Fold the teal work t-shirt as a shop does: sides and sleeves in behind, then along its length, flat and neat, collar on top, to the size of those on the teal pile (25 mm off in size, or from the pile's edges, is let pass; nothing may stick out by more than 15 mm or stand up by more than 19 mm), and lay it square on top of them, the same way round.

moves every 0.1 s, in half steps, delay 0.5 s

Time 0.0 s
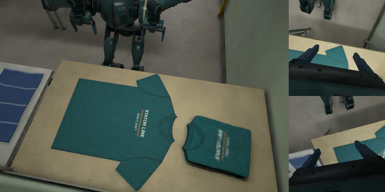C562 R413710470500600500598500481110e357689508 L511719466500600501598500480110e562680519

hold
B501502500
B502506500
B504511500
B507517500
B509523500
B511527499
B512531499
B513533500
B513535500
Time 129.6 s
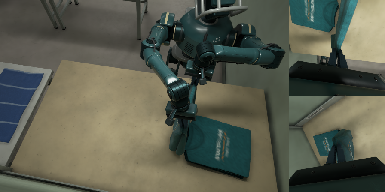C562 R543693317524594475409531527006e506668397 L559694370504600499404504528007e629656379

hold
hold
hold
hold
hold
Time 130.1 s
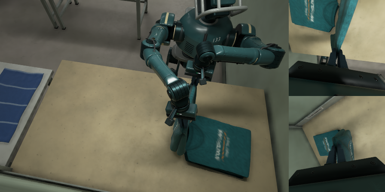C562 R543693317524594475409531527006e506668397 L559694370504600499404504528007e629656379

hold
hold
hold
R499504496 L500506498
R499512492498500502500 L499512494502500498500
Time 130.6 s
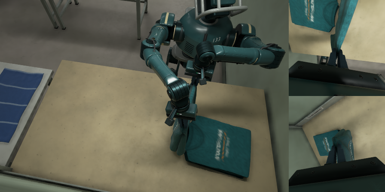C562 R543693317524594475409531527006e506668397 L559694370504600499404504528007e629656379

R500520488496502501500 L500518488504500499500
R498524486494502501500 L500524486506500499500
R500526484494502501500 L504528484506500499500
R506528485494502501500 L508528485504500499500
R516528486494502501500 L516526488504500501500
R522524487492502501500 L522524489
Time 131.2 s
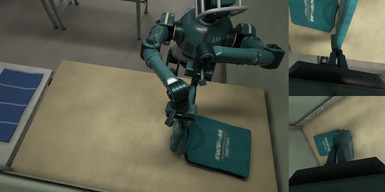C562 R543694316524594474409531527006e506668397 L559695369504600500404504528007e629656379

R530522488492504501500 L530524488502500500500
R534522487494504499500 L534522489
R534522487494502499500 L534522489
R532522487492502501500 L532522489
R530522488492502501500 L530522488
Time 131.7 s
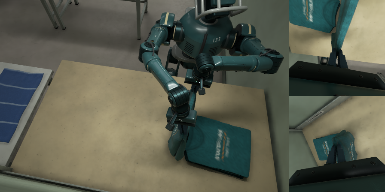C562 R544701312522592469409531527006e504671396 L560702365505600504404504528007e630661376

R530522488494502499500 L530522488
R530522486494502499500 L530522488
R528522486494502499500 L530522488500500502500
R528522486492502499500 L530522488
R528520486492502499500 L530522488
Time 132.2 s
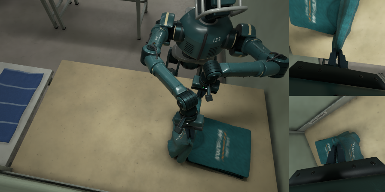C562 R553708309521590463409532527006e507674395 L569709362505600505404503528007e639664373

R528522486494502501500 L528522488
R528522486494502501500 L530522488500500502500
R530522486492502499500 L530522488
R530520488494502497500 L530520488500502502500
R530522488494502497500 L530520488498502502500
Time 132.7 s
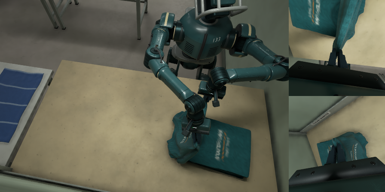C562 R561714306521588457410535526006e511677393 L577715359504600505404502528007e648668372

R530522486494502497500 L532522489498500502500
R530522486494502497500 L532522489498500502500
R530520488494502497500 L530522488498500502500
R530520488494502497500 L530520490498500502500
R530520486 L530520490498500502500
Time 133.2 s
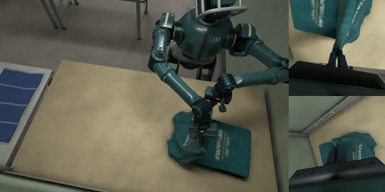C562 R569720302521585452411536526006e516680391 L585721355503600504404501528007e656672372

R528520488496502497500 L528518490
R524516489494502497500 L526516492
R517512493 L519512495500500502500
R511508496 L513508496
R507504497
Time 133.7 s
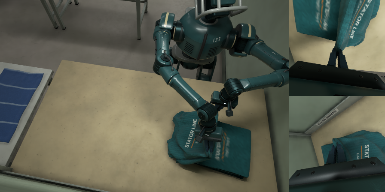C562 R578726299522583448412540526006e522684389 L594727352501600501404501528007e664676373

hold
hold
hold
R496500499
R492500499 L494500499 B500501502
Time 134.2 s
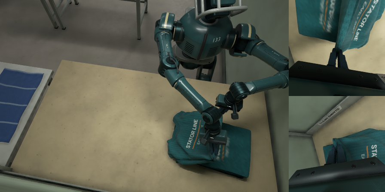C562 R583730297523581446413542526006e528687389 L599731350500600500404500528007e670679375

R486500500498502500500 L488500500500502500500 B500502504
R480500501498504500500 L484500502500504500500 B500503506
R470498499500504500500 L478500501500504500500e481490495 B499505508
R464498500500504500500 L470500499500504500500 B499506510
R457498502500504500500 L466498499500504500500 B499507512
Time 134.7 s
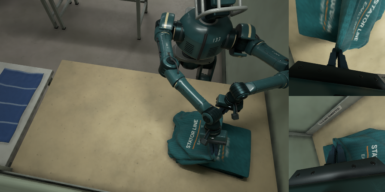C562 R583730297523581446413542526006e529687389 L600731350500600500404500528007e670679375

R449500502500506500500 L462500500500506500500 B499508514
R443502501500508500500 L456500499500506500500 B499510515
R439500503498508500500 L451500501500508502500 B499511517
R433500502500508500500 L447500500500508502500 B499511519
R429500503500508498500 L443500499500508500500 B499512520
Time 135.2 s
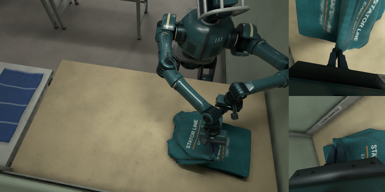C562 R583730297523581446413542525006e526686387 L599731350500600500404500528007e669677375

R424500505500508500500 L439500499500508500500 B498513520
R420500504500508500500e441486515 L437500501500510500500 B498513522
R418498506500510500500 L437500501500510500500 B498513523
R414500505500510500500 L433500500500510502500 B499514523
R415502503500510500500 L431500500500510502500 B499514523
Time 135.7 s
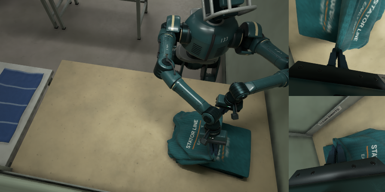C562 R583730297523581446413542526006e522684385 L599731350500600500404500528007e669677376

R415500503500510500500 L431498500500510500500 B498514524
R414498505500510500500 L431498500500510500500 B498515524
R414498505498510500500 L433500502500510500500 B498515523
R419500504500510500500 L435502500500510502500 B498514523
R419502504500508500500 L436500498500510502500 B498513523
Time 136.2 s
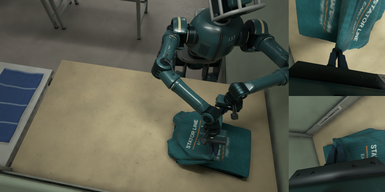C562 R583730297523581446413542526006e520682383 L599731349500600500404500528007e668677379

R422500504500508500500 L439498499500508500500 B499513522
R427500503500508500500 L441500499500508500500 B499512520
R431500502500508500500 L445500500500508500500 B499511519
R435500504500508500500e464496521 L449498500498508500500 B499511518
R441500503500508500500 L453498501498506500500 B499510516
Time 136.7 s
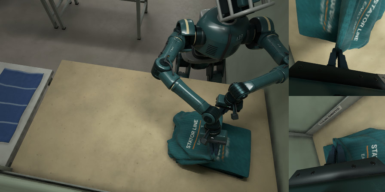C562 R584730297523581446413542526006e520682382 L599731350500600500404500528007e666678384

R449500502498506500500 L458500500500506502500 B499509514
R453500501498506500500 L462500498500506502500 B499508513
R462500500500504500500 L468500499500506500500 B499507511
R469500501500504500500 L476500500 B499505509
R476500500 L482500501500502500500 B499504507
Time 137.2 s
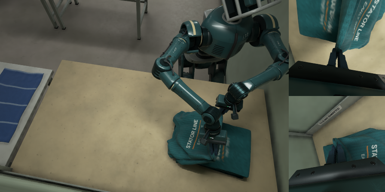C562 R583730297523581446413542526006e520682383 L600731350501600500404501528007e663679389

R484500500500502500500 L488498500 B500503505
R492500499 L494498499
R496500499 L498500500
hold
hold
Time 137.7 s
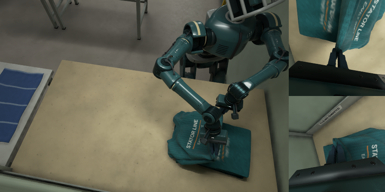C562 R584730297523581446413543526006e521683384 L600731350500600500404500528007e660680394

hold
R504502499 L504502499
R509506497502500502500 L508506499500500498500
R515512496503500505500 L514510498
R519514495505498507500 L519514497498500498500
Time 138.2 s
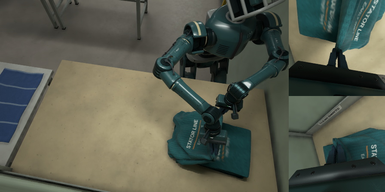C562 R583730297523581446413542526006e521683384 L599731350500600500404500528007e659681395

R523516493507498507500 L523516495499500496500
R525518494507498507500 L525518496
R525520494507498507500 L527518494501500496500
R527520494507498509500 L527518494499500496500
R527518494507498509500 L527518496499500496500
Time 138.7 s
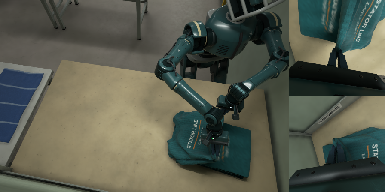C562 R586732296522582448412540526006e524683382 L602733349501600500404501528007e660681395

R527518494507498507500 L527520496499502496500
R525520494505500507500 L527520494499500496500
R526520492503500507500 L527518494501500496500
R526518492501500504500 L527518494501500496500
R528518492501500504500 L527520494499500496500
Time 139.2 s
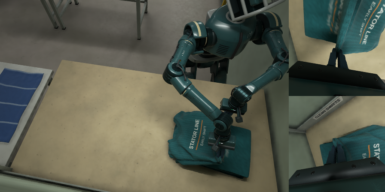C562 R593737295516587454409531527006e533683377 L609738348505600498404505528007e666682393

R526520492501500506500 L525520494499500496500
R525520494501500506500 L525518494499500496500
R526520492501500504500 L527518494499500496500
R526520492501500504500 L527518494499500494500
R523516493501500504500 L523518493
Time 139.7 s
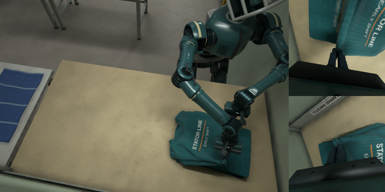C562 R600742293512590458407525527006e543685373 L616743346509600498404509528007e670684392

R519514495501500504500 L519516495499500496500
R515512496 L517510496
R511508496500500502500 L512506498
R505504497500500502500 L506504499
hold
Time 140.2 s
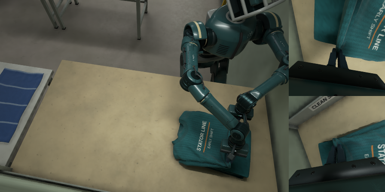C562 R607747291507591460406520528006e554688370 L623748344513599496405514528007e675686392

R500500500
hold
hold
hold
hold
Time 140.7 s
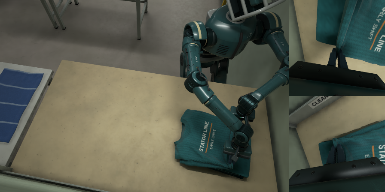C562 R610750290505592461406517528006e559690369 L626751343514599496405515527007e677687392

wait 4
R494494501 L496492501
R489486504 L489486504
R483476507500500498500 L482478509502500502500
R476470511 L478470511501500504500
R474464514503500496500 L474462514501500504500
R474458514 L471460516503500505500
R471456516502500498500 L473458516503500507500
R473456516503498496500 L475456518501500506500
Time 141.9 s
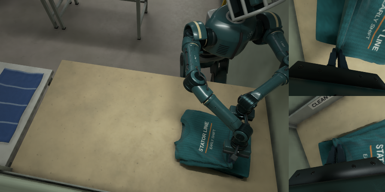C562 R609748291506592461406518528006e558689370 L624749344514599496405515527007e676686392

R477456517 L477454519501500504500
R479454517501500496500 L477454517501502504500
R479452517501500496500 L481454517501500504500
R481452515501500494500 L483452518
R483450518501500494500e475474516 L485450520502500502500
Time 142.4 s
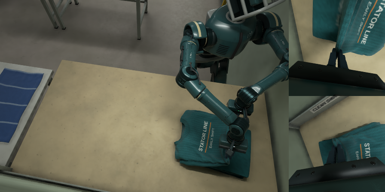C562 R601737295508592462406520528006e548684372 L617738348509600497404509528007e673682393

R485450518501500494500 L485450520
R487448518501500494500 L487450520
R487450518501500494500 L487450518502500502500
R489450519499498494500 L489450521
R491450521499498494500 L490450523
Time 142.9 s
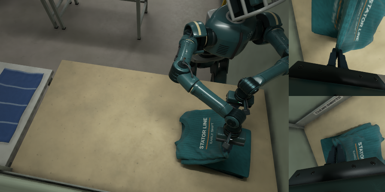C562 R596724299513592463407524527006e539678376 L612725352506600498404506528007e671676394

R495450521499500494500 L494452523
R497452522499500494500 L494454523502500502500
R499454522499500496500 L496454524
R498454524499500496500 L498452526
R500452526497500493500 L500452528500498500500e501464520
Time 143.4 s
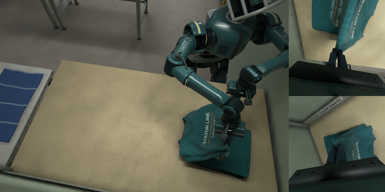C562 R592711305518591463408529526006e533673380 L608711358504600499404504528007e669669397

R502454529497500493500 L497454530e500458524
R501454531497500493500 L499456532e503462523
R503454531 L501456533e505464523
R504460529499498496500 L503460531e504466525
R504466525499498496500 L504464527e503472521
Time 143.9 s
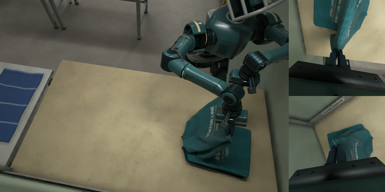C562 R591697311523590462410534526006e529669384 L607698364503600499404503528007e669663400

R503474519499500496500 L503474521502498500500
R504482513 L502482514
R503492505 L501492506500500500500
R502498500 L500498502
hold
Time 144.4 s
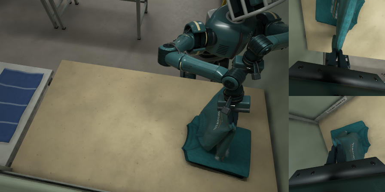C562 R592686320528588460411539524006e525665389 L608687373503600499404503527007e669652407

hold
hold
R506500499 L506498501 B500499498
R512500498498498498500 L510498502500498500500 B500498496
R520500499 L516500500 B500496494
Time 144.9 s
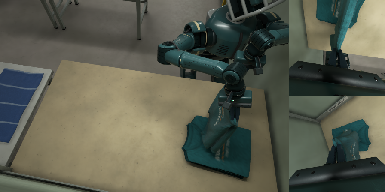C562 R593683322529587460412540524006e524664390 L608684375503600499404503527007e670649409

R527500498500496500500 L520500501500496500500 B500495492
R533498497500496500500 L524500502502496500500 B499494490
R539498498500496500500 L530500501502496500500 B499493488
R545498499498494500500 L536500501500494500500 B500492486
R551500498498494500500 L540498502500492500500 B500490484
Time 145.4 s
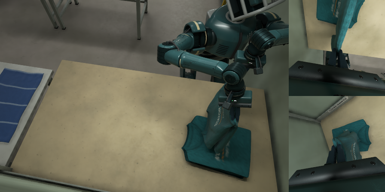C562 R593683322529587460412541524006e524664390 L608683375503600499404504526007e670649408

R557500497500494500500 L542500500500494500500 B499489483
R559500497500492500500e543488484 L546500503500494500500 B499489482
R565498498498492500500e545488485 L550498504502492500500 B499488480
R569498496498492500500e549492483 L554498502502490500500 B499488479
R570500494500492498500e551494482 L554500502500490500500 B499487478
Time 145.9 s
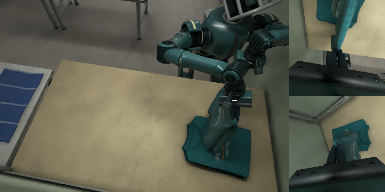C562 R593682322529587460412540524006e524663390 L608684375503600499404503526007e672649406

R573500497500490498500 L556500503500492500500 B499486477
R575498497498490500500 L558498503500492500500 B499486476
R576500495498492500500 L558500503502490498500 B499486476
R578500496500492500500 L560498503502490500500 B499486477
R578500496500490500500 L561498501500490500500 B499486477
